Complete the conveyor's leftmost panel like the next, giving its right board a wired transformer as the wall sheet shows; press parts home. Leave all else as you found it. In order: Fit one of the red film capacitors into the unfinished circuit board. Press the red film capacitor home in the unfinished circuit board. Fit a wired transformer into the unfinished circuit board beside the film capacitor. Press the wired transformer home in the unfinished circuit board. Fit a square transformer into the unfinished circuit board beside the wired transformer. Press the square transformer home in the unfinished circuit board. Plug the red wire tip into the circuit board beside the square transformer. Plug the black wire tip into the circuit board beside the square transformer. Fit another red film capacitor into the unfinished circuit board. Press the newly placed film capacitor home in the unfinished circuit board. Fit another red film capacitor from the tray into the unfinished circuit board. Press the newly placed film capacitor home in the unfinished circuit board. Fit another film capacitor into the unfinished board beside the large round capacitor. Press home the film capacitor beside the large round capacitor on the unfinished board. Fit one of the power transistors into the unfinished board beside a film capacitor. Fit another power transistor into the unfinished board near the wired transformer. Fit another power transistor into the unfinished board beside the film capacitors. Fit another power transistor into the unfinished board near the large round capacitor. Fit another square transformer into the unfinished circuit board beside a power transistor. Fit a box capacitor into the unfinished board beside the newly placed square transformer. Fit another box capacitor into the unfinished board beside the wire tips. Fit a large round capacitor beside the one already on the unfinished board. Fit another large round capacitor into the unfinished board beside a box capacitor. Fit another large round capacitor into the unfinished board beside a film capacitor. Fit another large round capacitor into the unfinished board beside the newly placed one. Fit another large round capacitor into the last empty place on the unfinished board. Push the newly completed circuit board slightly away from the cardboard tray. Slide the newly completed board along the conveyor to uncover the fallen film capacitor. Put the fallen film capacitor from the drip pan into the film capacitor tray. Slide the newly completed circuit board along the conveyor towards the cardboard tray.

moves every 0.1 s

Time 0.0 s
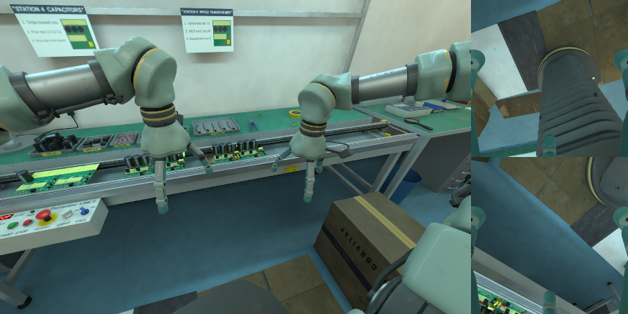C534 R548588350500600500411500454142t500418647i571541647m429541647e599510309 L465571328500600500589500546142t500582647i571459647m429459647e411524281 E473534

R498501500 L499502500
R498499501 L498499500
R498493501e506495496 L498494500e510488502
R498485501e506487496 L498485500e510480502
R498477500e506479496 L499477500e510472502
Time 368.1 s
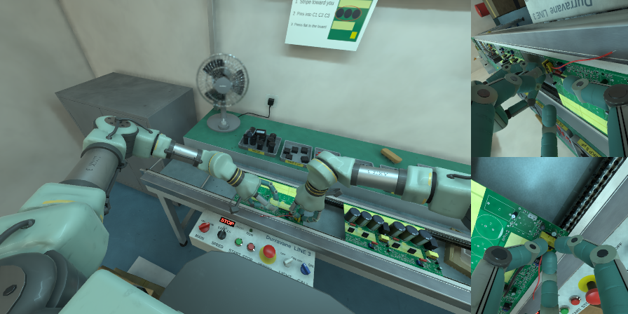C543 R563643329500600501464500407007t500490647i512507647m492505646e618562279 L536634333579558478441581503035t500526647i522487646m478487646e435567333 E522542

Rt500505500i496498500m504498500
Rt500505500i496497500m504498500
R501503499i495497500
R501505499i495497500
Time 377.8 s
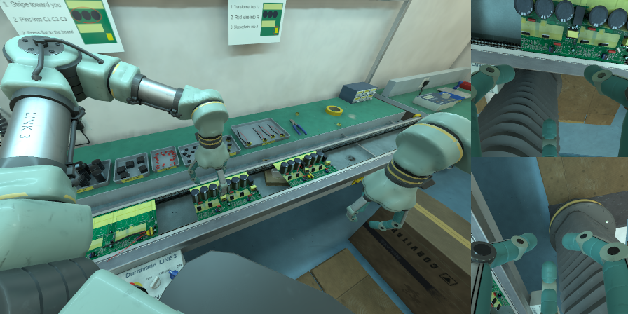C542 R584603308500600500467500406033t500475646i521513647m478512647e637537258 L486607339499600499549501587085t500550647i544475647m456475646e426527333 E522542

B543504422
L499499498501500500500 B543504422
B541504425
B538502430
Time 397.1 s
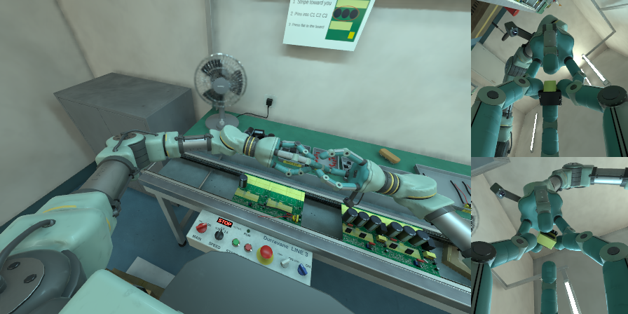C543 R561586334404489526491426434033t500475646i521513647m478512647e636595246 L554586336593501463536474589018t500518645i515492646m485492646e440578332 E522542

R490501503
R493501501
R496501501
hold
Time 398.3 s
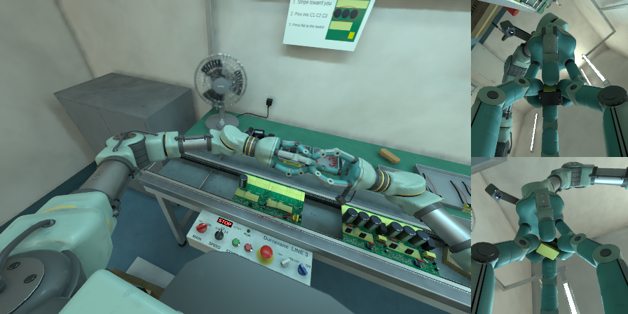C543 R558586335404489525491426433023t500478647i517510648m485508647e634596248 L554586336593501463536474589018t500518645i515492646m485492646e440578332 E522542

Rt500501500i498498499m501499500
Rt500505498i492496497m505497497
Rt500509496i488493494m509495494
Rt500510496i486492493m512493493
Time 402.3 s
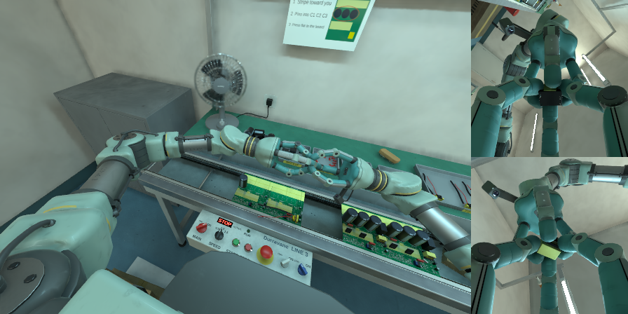C543 R557585336404486523494427432019t500480646i517509646m488506646e633597249 L554586335593501463536474589018t500518645i516493645m486493645e440578332 E522542

Rt500508497
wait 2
Rt500506498i491495496m508496496
Rt500502499i497499499m502499499
Rt500499500i501500500m499500500
Rt500498500i502501500m498501500
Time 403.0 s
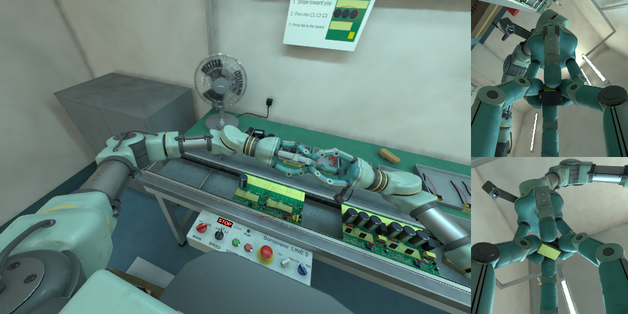C543 R557585336404486523494427432022t500479646i518510647m487507646e633597249 L554586335593501463536474589018t500518645i516493645m486493645e440578332 E522542

Rt500497500i502501500m498501500
hold
Ri501501500
Rt500501500m494504500 Lt501492497m503503499
R501502499t500501500
R500502498500501498500
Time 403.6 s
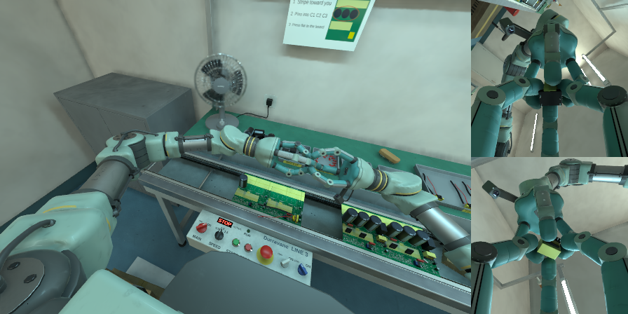C543 R557585336404486523494427432028t500477646i520511647m482510646e633597249 L554586335593501463536474589018t500518646i516493645m485493645e440578332 E522542

R500502497500502497500t500504501i495497500m504498501
Rm504498501
R501502498500501499500t500499500m505498500
Rt500499499i499500499m506497499
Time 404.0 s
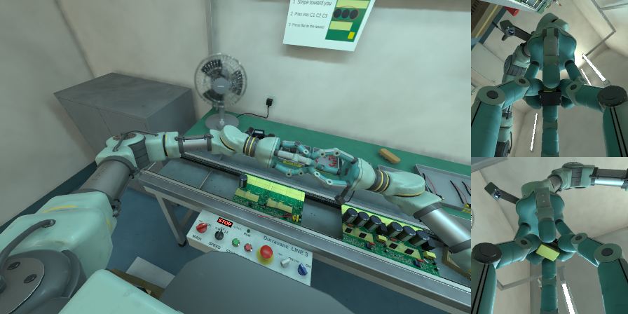C543 R557586335404488525491427432023t500479647i517510647m484509647e634596248 L554586335593501463536474589018t500518646i515493645m485492645e440578332 E522542

Rm506497499
Rt500505499i495498498m505498498
Rt500508498i491495497m507496496
hold
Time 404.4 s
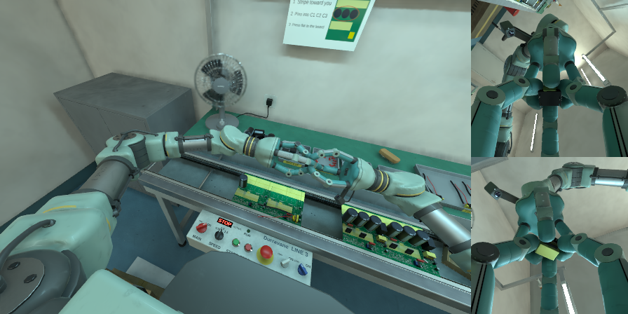C543 R557586335404489526491427432021t500479647i516509647m486508647e634596248 L554586336593501463536474589018t500518645i516492645m485493645e440578332 E522542

Rt500508497i491494496m507496496
Rt500508497i490494495m509496495
Rt500509496i489493494m510495494 L502501498
Rt500510496i488492494m511495494
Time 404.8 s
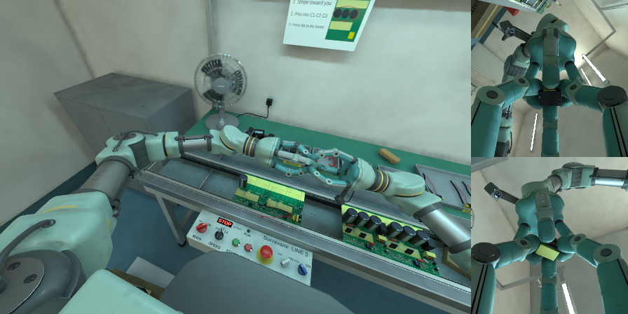C543 R557586335404489525491427432020t500479647i515509646m487507646e634596248 L554586335593501463536474589018t500518645i516492645m485493645e440578332 E522542

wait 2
Lt501495498i495505498m503502499
Lt500498499i498502499m501501499
Lt500501500i501500500m499500500
Li501500500m499499500
hold
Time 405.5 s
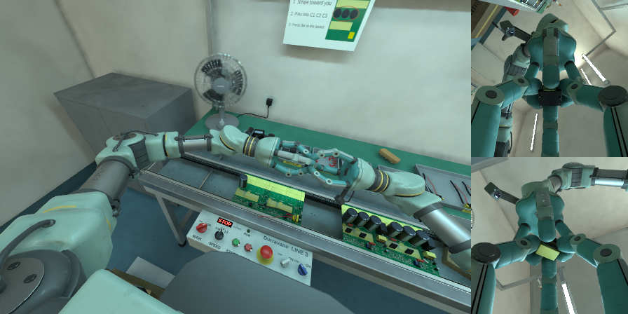C543 R557586335404489525491427432019t500479647i516509647m487507646e634596248 L554586335593501463536474589021t500519646i517492646m484492646e440578332 E522542

hold
Rt500510496m509496496
hold
L502502498
L503503498i500501499
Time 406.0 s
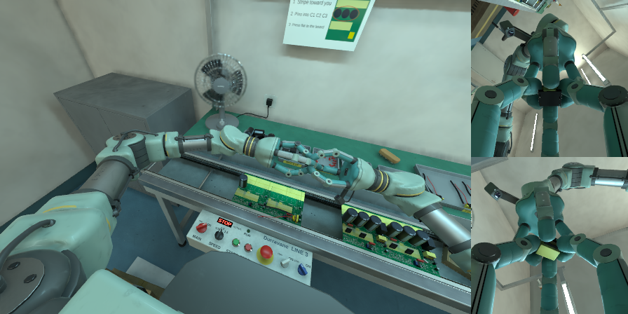C543 R557586335404489525491427432019t500480647i516509647m487507646e634596248 L554586335593501463536474589021t500520646i517491646m484492646e440578332 E522542

hold
Ri487491493
Li500501500
Lt500499499m501501500
Lt500500499m500500499
Lt500505500i505497500m494496500
Lt500507500i506495500m493495500
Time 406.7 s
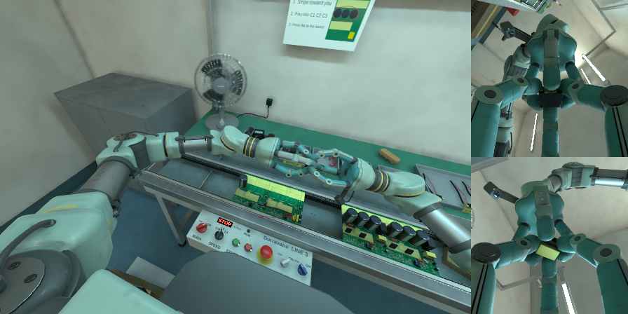C543 R557586335404489525491427432019t500480647i516509647m487507646e634596248 L554586335593501463536474589024t500521645i518492645m483492645e440578332 E522542

Lt500508501i506495501m492494501
Lt500503501i503497501m496497501
L500500499m499499501
L496500501t500501501i502498501m499499501
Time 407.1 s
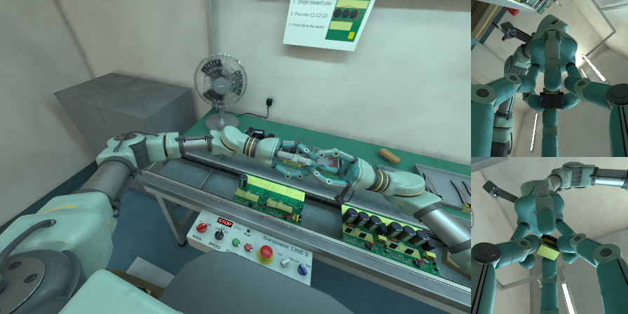C543 R557585335404489525491427432019t500480647i516509647m487507646e634596248 L554586335593501463536474589038t500527646i523487646m476487646e440578332 E522542

L492500502t500506500i506496500m495497500
L488501504
L486501504
L484500506i502499500
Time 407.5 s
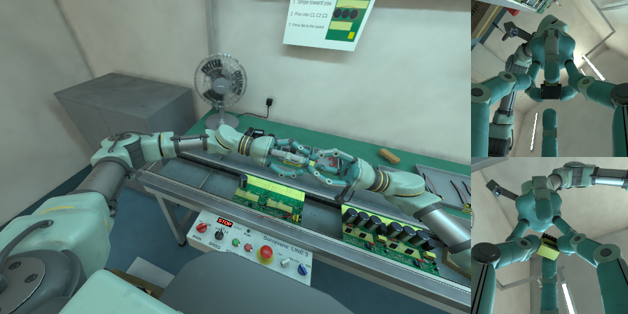C543 R557586335404489525491427432019t500480647i516509647m487507646e634596248 L549586337593501463536474590049t500533647i528484646m472484646e436578331 E522542

L486500504
L489500504
L494501501
Rm508497496
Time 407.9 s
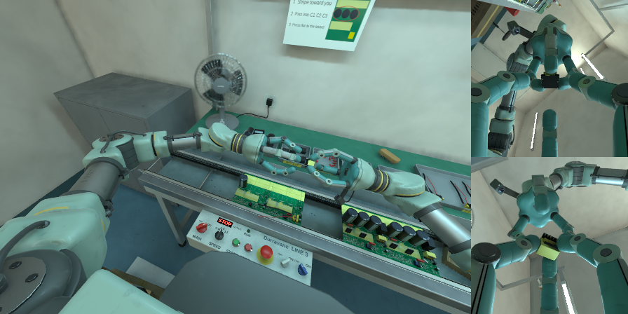C543 R557586335404489525491427432019t500480647i516509647m487507646e634596248 L544586339593501463536474590050t500533646i529483646m471484646e433577330 E522542

hold
hold
R503509500492499491500t500512495i485490491m510496495 L501508500493499506500t500495500i496502500m504502500
R504517501485499483500t500514493i482488489m513494493 L499514502487498513500
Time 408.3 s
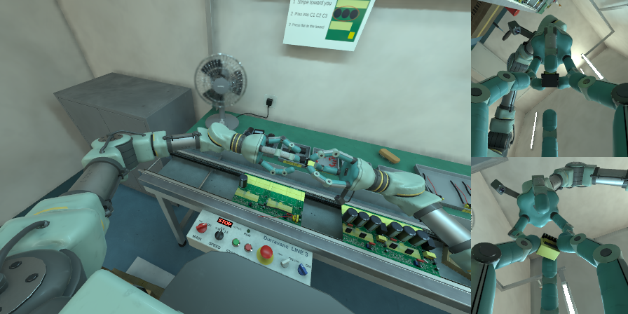C543 R557586335404492525489426434019t500480646i516509647m487507646e635595248 L544587340593502463536476590049t500532646i528484646m471484646e432577330 E522542

R505521502479500477500i481488488m514493493 L497518504482497517500
R505523501478501476500t500514493 L497519505481496518500t500496500i496502500m504502500
R505522501478503475500 L497520505481495518500t500497499i497502499m504502499
R506523501479504475500 L498519504481495518500t500491497i489507496m511506496
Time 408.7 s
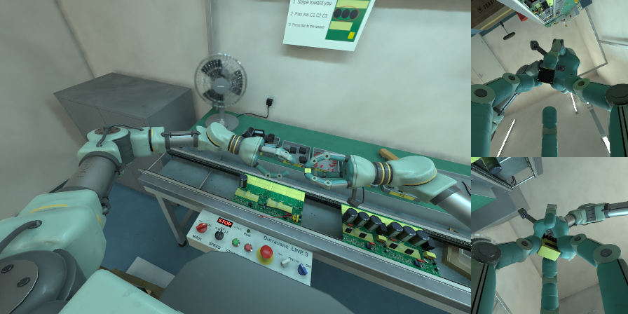C543 R558595336407527524465418455019t500481646i515509647m487508646e640579251 L542594342593514466534506594038t500526646i524486646m476486646e431572331 E522542

R505522502479505475500 L498518504481494518500t500498499i497502499m503502499
R505522502479506475500 L498519504481493518500t500492497i490506496m510506496
R504522502480508475500 L497519504481492518500t500504502i504497502m496497502
R504522502481509475500 L497519504482492517500
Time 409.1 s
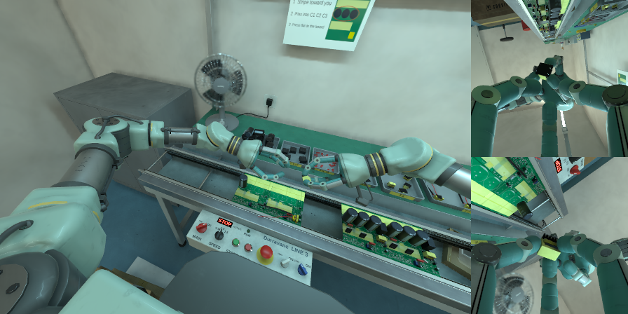C543 R559603336420556519440423477019t500481646i515509647m487508646e639563257 L541600344592524468523533592023t500520644i517491644m483491644e432565332 E522542

R503522502482510475500 L499520504482492517500e491487498
R503522502483511474500 L501521503481492517500
R503522501484512474500 L505523502480494516500
R503522501485513474500 L508526501480495516500i501500501m499500501
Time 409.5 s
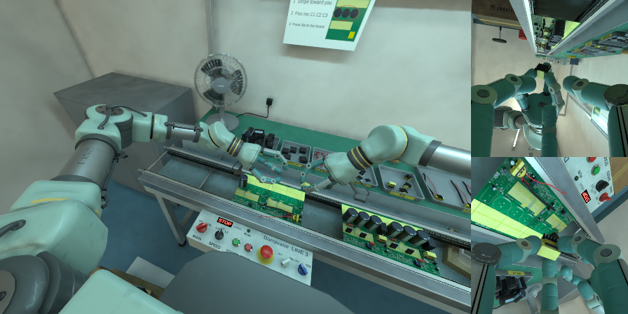C543 R561612337448585511415448504019t500481646i515509647m487508646e632549266 L540608347588537470503560580035t500526646i522487646m478487646e436559334 E522542

R503523501486514473500 L510528500480496516500
R503523502487514473500 L510528500480495517500
R503523502489514472500 L510528500480495517500
R502524501491514473500m514494493 L510529499481495517500
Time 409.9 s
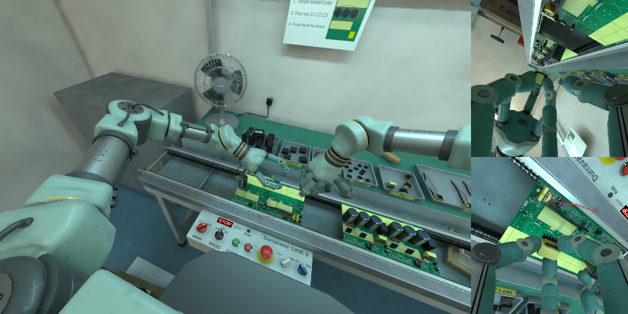C543 R563621338481598502405482526019t500481646i515509647m487508646e618539278 L543619347581545464484577561036t500526646i523487647m477487647e447558336 E522542

R502528500493513475500i480487487m516494492 L511529499481494517500
R503533500495511479500i481487488m514494493 L511529499482494518500
R503541500497507487500 L511528500482493518500
R502544499 L510527500483493518500
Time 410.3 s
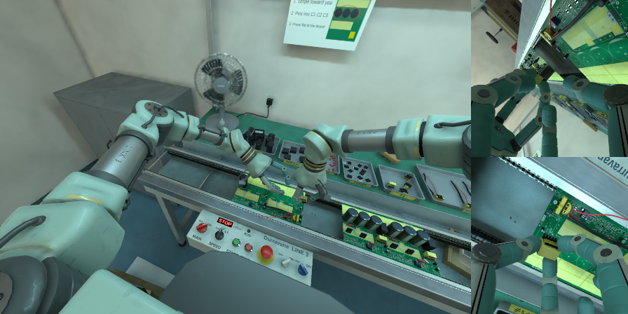C543 R564632338508600495409509540019t500481646i516509647m487508646e603539287 L546629347573553457462584539036t500526646i523487647m477487647e460560337 E522542

R502538498 L509523499486494516500
R502527498 L507517498490495512500e504515499
R502514498 L504510498495497507500e493515499
L501505498e485512499
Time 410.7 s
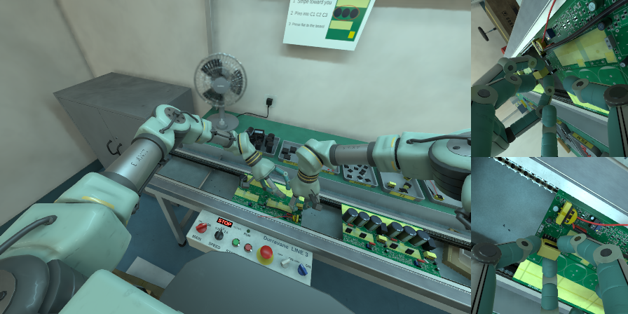C543 R563643338509599495409510540019t500481646i516509647m487508646e600547289 L548637348567558454447581523036t500526646i523487647m477487647e467563337 E522542

Le485509500
hold
hold
hold
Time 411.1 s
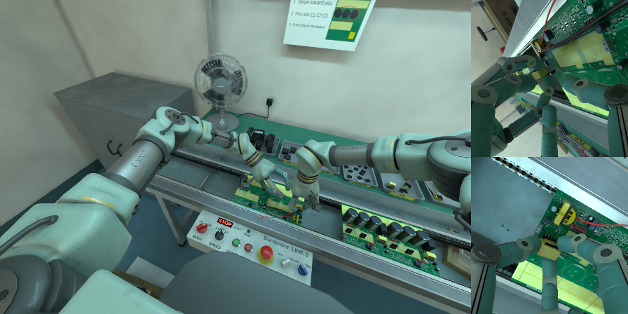C543 R564644338509599495409510540019t500481646i516509647m487508646e600548289 L548637348567558454446581523036t500526646i523487647m477487647e468563337 E522542

Rt500513494i480488487
hold
R502500497 L500500498
hold
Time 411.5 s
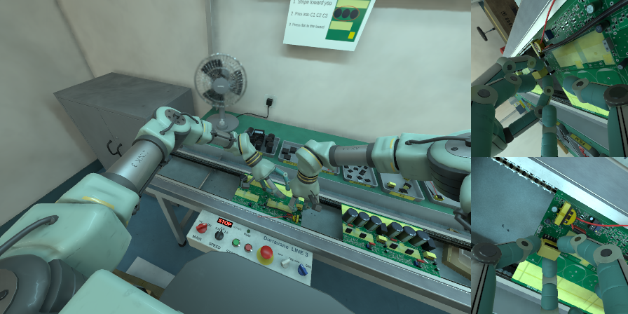C543 R563644338509599495409510540019t500481646i515510646m487508646e600548289 L548637348567558454446581523036t500526646i523487647m477487647e467563337 E522542

Rm515495492
hold
hold
R503504498
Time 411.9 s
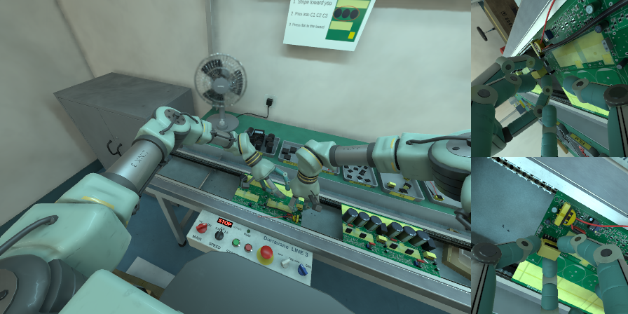C543 R563643338509599495409510540019t500481646i515510646m487508646e601547289 L548637348567558454446581523036t500526646i523487647m477487647e467563337 E522542

R503507498500500501500
R503509497
R503508497501500501500
R503508498501500501500
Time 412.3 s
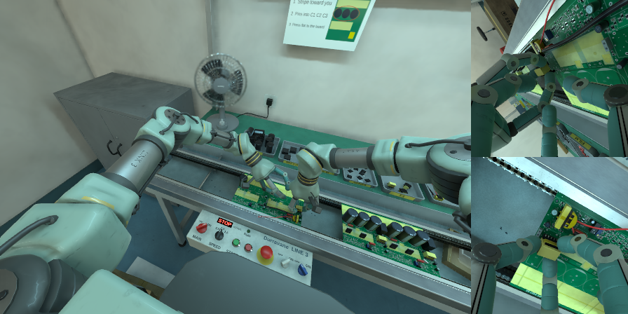C543 R564646338508600495409509540019t500481646i515510646m487508646e601549289 L548637348567558454446581523036t500526646i523487647m477487647e467563337 E522542

R503508498501500501500
R502507498
hold
R502503498
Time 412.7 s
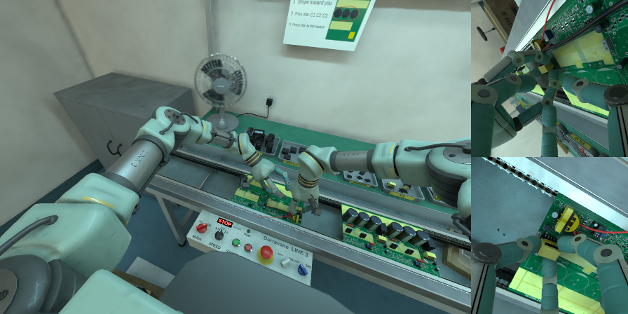C543 R564648338507600496409508540019t500481646i515510646m487508646e602551289 L548637348567558454446581523036t500526646i523487647m477487647e467563337 E522542

R502503498
hold
Ri480487487m514496493
Rt501515493i478486485m517494491
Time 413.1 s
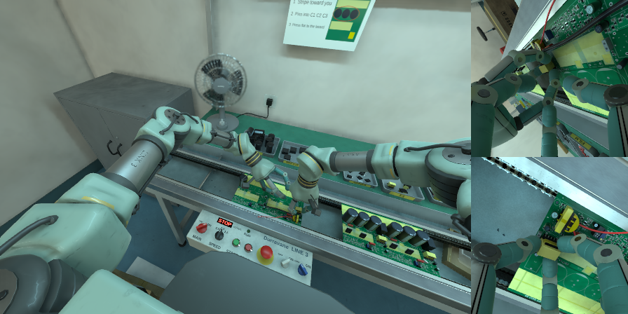C543 R564648338507600496409508540019t500481646i515510646m488508646e602551289 L548637348567558454446581523036t500526646i523487647m477487647e467563337 E522542

Rt501514494i479487486m516495492
R502502499t501515493i477486484m518494491
Rt501517492i475485483m520492489
R501502498t501518491i474484482m521492488
hold
R502502497
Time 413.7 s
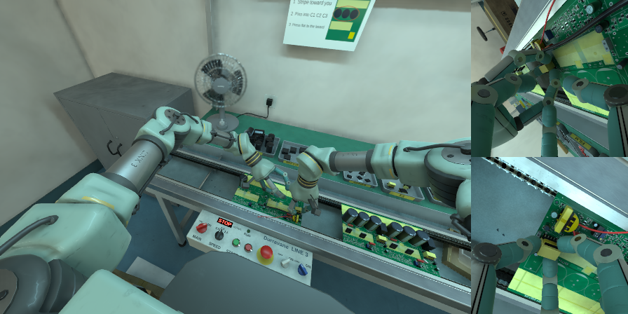C543 R564648338507600496409508540018t500481646i515509646m488508646e602551289 L548637348567558454446581523036t500526646i523487647m477487647e467563337 E522542

Rt500516492i479487487m519488487
Rt500513494i482489490m515490490 L501500497
R503501498
hold
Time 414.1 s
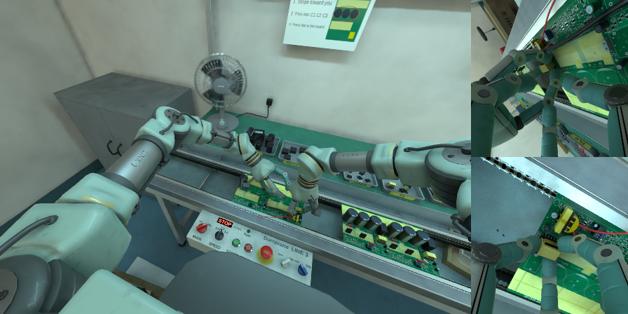C543 R564648337507600496409508540018t500481646i515510646m487507646e602551289 L548637348567558454446581523036t500526646i523487647m477487647e467563337 E522542

R502502499m516491490
hold
hold
hold
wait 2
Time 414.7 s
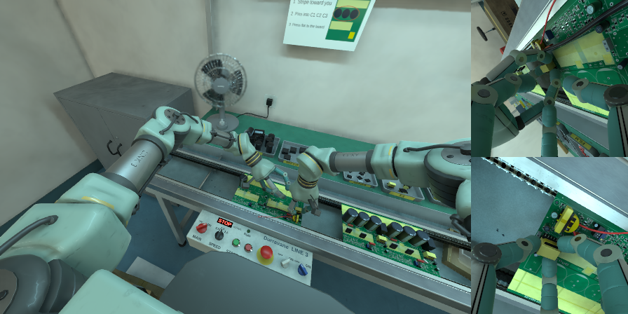C543 R564648338506600496409508540019t500481646i515510646m488507646e602551289 L548637348567558454446581523036t500526646i523487647m477487647e467563337 E522542

hold
Rt500513494i483489490
Rt500509496i487492493m511494493
Rt500503499i497497498m501500498
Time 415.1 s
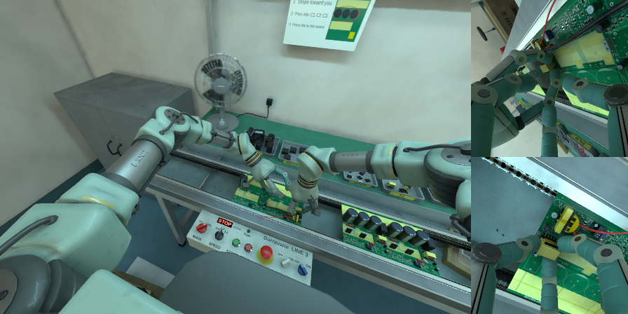C543 R564648338506600496409508540019t500480646i515510646m487507646e602551289 L548637348567558454446581523036t500526646i523487647m477487647e467563337 E522542

Rt500498500i503501500m494504500
Rt500498500i504501500m493504501
Rt500498500i504501500m493504501
Ri504501500m497502501
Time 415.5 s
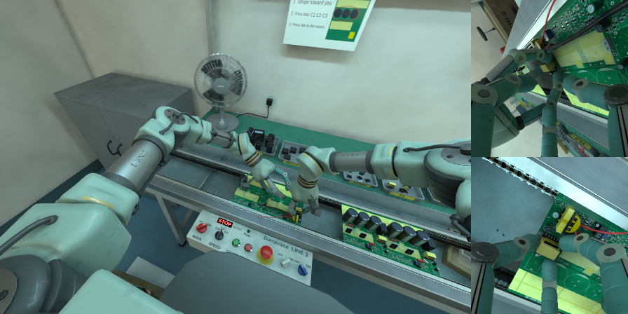C543 R564649338507600496409508541027t500478647i517511646m481511646e602551289 L548637348567558454446581523036t500526646i523487647m477487647e467563337 E522542

Ri504501501
Ri504501501
Ri504501501
Ri504501501
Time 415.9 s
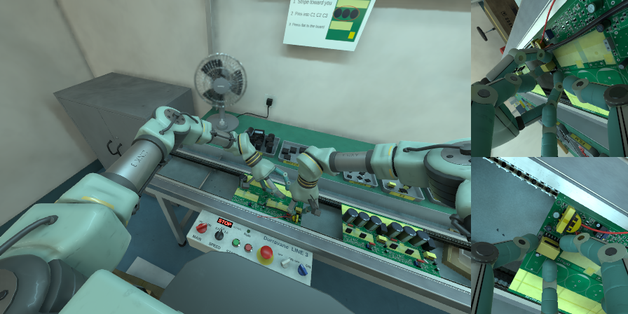C543 R564649338507600496409508541028t500477647i518511646m480511647e602551289 L548637348567558454446581523036t500526646i523487647m477487647e467563337 E522542

Ri505501501
hold
R502500497i505500502
R502497497
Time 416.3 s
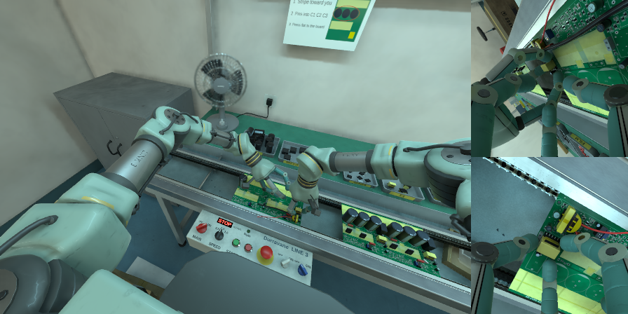C543 R564648338507600496409508541029t500477647i519512646m480511647e602551289 L548637348567558454446581523036t500526646i523487647m477487647e467563337 E522542

R502493497
R502490497
R502490498501500501500t500504500i497498500m504498500
R504492497503500504500t500505500i493497499m505497500
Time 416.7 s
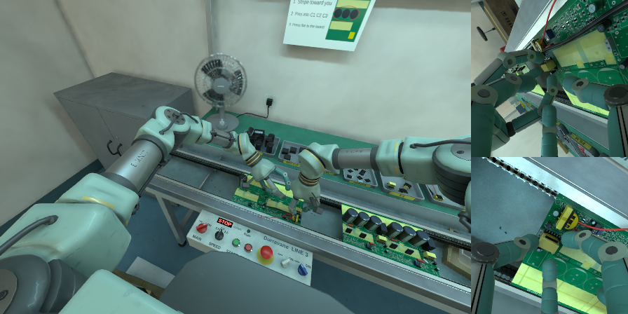C543 R564645338506600496409507541028t500479647i521511648m482511647e603549289 L548637348567558454446581523036t500526646i523487647m477487647e467563337 E522542

R506494496504500506500t500505500
R506497495504500505500t500505500i493497499m505497500
Rt500505500i495498500m505497500
R502501498t500505500i495498500m505497500
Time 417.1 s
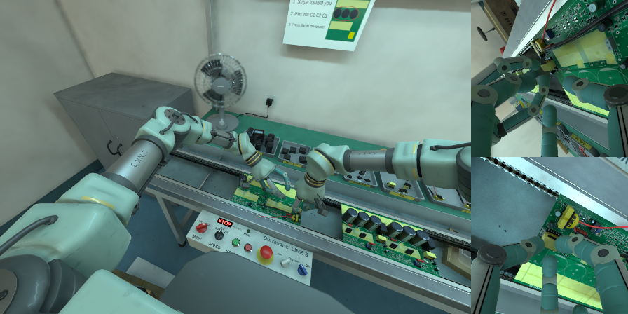C543 R564643337500600501409500541014t500485647i513507647m487507647e608548286 L548637348567558454446581523036t500526646i523487647m477487647e467563337 E522542

Rt500505500i495498500m505497500
Rt500505500i495497500m505497500
Rt500505500i495497500m505497500
Rt500505500i495497500m505497500
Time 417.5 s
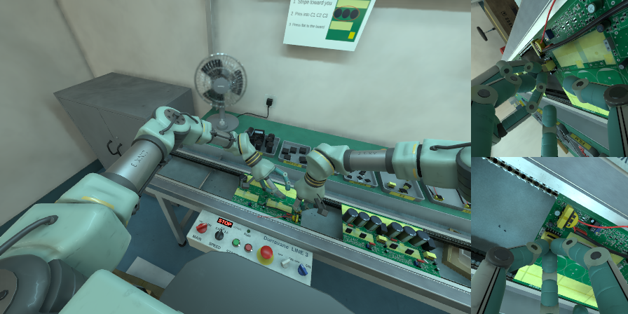C543 R565643337500600500409500541002t500491647i508505647m493504647e608548285 L548637348567558454446581523036t500526646i523487647m477487647e467563337 E522542

Rt500505500i495497500m504497500
R501503498t500506497i492496495m508495495
R501505499t500505497i493496496m507496496
R501506499t500505497i493496496m508495496
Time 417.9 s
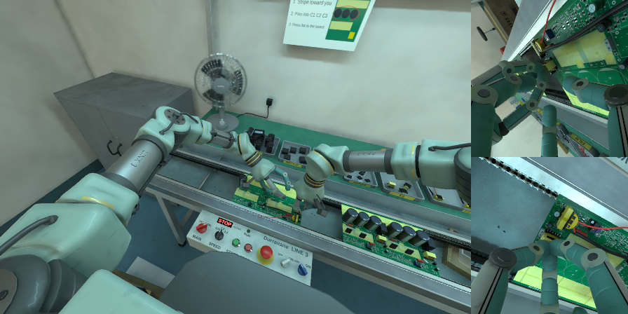C543 R564644337500600500409500541000t500493647i507504647m494504647e608548286 L548637348567558454446581523036t500526646i523487647m477487647e467563337 E522542

R501506499t500505498
R502505499
R502506498
Rt500512494i485492491m515492490
